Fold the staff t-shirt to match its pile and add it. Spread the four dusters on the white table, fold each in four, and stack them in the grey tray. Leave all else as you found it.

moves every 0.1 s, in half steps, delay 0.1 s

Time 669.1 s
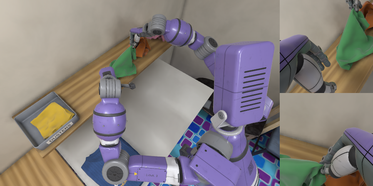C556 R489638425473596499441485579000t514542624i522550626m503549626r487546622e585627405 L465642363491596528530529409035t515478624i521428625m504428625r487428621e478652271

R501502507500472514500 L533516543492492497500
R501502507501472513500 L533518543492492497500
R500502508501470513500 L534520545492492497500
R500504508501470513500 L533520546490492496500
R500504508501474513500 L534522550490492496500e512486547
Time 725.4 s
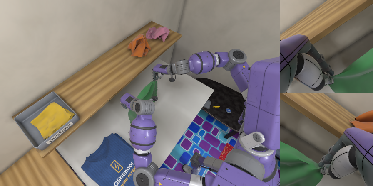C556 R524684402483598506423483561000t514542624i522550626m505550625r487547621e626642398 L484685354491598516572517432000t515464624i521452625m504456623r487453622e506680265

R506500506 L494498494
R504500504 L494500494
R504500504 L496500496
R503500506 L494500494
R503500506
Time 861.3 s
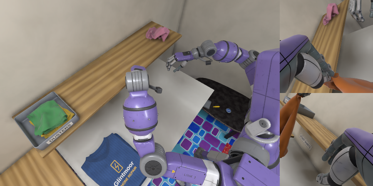C556 R547665402455589489411454497028t515525625i521568626m504569625r487569621e662654410 L497638358485598516485514402000t512458622i521454624m504448627r488453622e511645275

R497528494498490507500e507510499 L512512513500526506500
R497528494498490507500 L512510513500524506500
R496530493500492506500 L512510513500524506500
R495528491500492506500 L514510514501526507500e503500511
R493530490500490506500 L512512513501526507500e503500511
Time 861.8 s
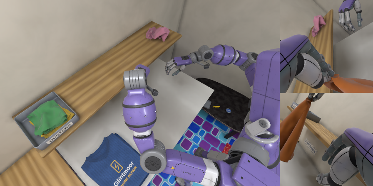C556 R547672401451586485414450490028t515525625i521568626m504569625r487569621e663657410 L500641361484597520463513408000t512457622i521454624m504448627r488453622e512646279

R495530491498490507500 L511510512501526507500e504500513
R495530491498490507500 L511512514500526506500
R492530491498490507500 L512514516500526506500
R492530491498490504500 L512514513500524506500
R493524493498492504500 L510510510500520506500
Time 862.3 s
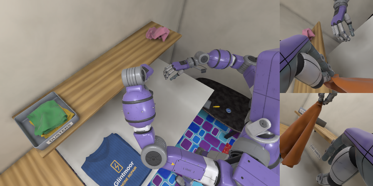C556 R545679398448583480419445483028t515525625i521568626m504569625r487569621e662663410 L503644365483595525442511419000t512457622i521454624m504448627r488453622e513646282

R497518494500496503500 L507506507501516504500
R499508496500498503500 Lm502518490
R499504499
L500500500
hold
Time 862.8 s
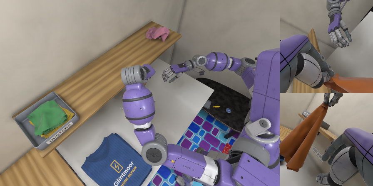C556 R544683397446581477421442480028t515525625i521568626m504569625r487569621e661666409 L505646367483595527433509427000t511457622i521454624m503448627r488453622e513647285

hold
hold
hold
hold
hold
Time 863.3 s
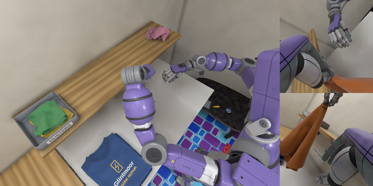C556 R544683397447581477421442480028t515525625i521568626m504569625r487569621e661666409 L505646367483595527433509427000t511457622i521454624m503448628r488453622e513647285

Lt510463477
hold
hold
hold
hold
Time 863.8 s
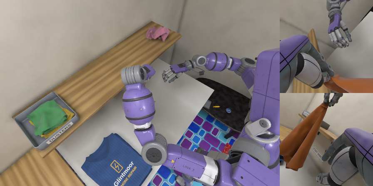C556 R544683397447581477421442480028t515525625i521568626m504569625r487569621e661666409 L505646367483595527433509427000t511457622i521454624m503448628r488453622e513647285

hold
hold
hold
hold
hold
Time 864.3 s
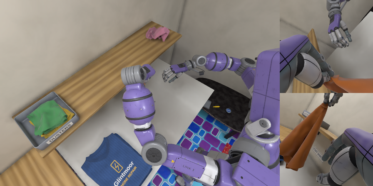C556 R544683397447581477421442480028t515525625i521568626m504569625r487569621e661666409 L505646367483595527433509427000t511457622i521454624m503448628r488453622e513647285

hold
hold
hold
hold
hold
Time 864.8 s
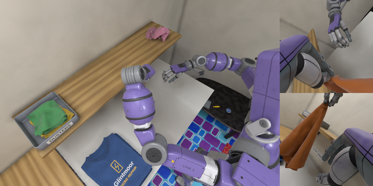C556 R544683397447581477421442480028t515525625i521568626m504569625r487569621e661666409 L505646367483595527433509427000t511457622i521454624m503448628r488453622e513647285

hold
hold
hold
hold
hold
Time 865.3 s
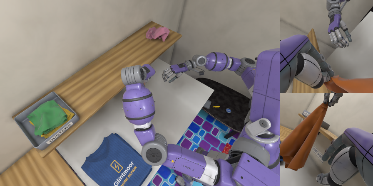C556 R544683397447581477421442480028t515525625i521568626m504569625r487569621e661666409 L505646367483595527433509427000t511457622i521454624m503448628r488453622e513647285

hold
hold
hold
hold
hold
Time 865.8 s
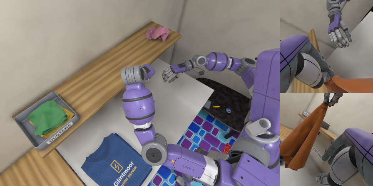C556 R544683397447581477421442480028t515525625i521568626m504569625r487569621e661666409 L505646367483595527433509427000t511457622i521454624m503448628r488453622e513647285

hold
hold
hold
hold
hold
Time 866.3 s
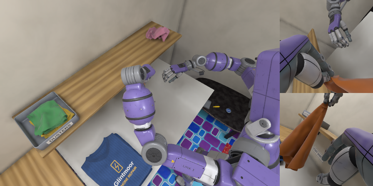C556 R544683397447581477421442480028t515525625i521568626m504569625r487569621e661666409 L505646367483595527433509427000t511457622i521454624m503448628r488453622e513647285

R503502486506498497500t500497500i500503500m500503500r500503500
R505504470513496496500t500492500i500508500m500508500r500508500
R508508454520496492500t500487500i500513500m500513500r500513500
R510510441526494489500
R509512437529492489500
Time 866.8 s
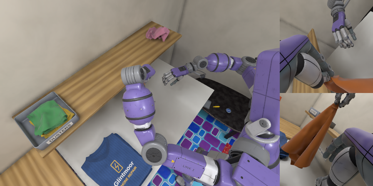C556 R545685390450585485419448472048t515516625i521578626m504579625r487579621e661664410 L505646367483595527433509427000t511457622i521454624m503448628r488453622e513647285

R504514435530492488500
R500516436530492488500
R496516440529492489500
R490516443529492489500e449488504
R486516444530492491500
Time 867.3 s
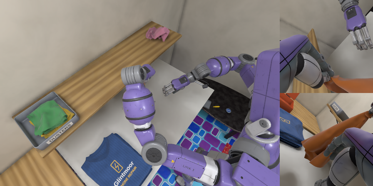C556 R546689375460591505417466455055t515512625i521582626m504582625r487583621e655660411 L505646367483595527433509427000t511457622i521454624m503448628r488453622e513647285

R480518447530490494500
R479520449528488498500
R477520450527486502500
R474520447528486504500
R472524447528486504500
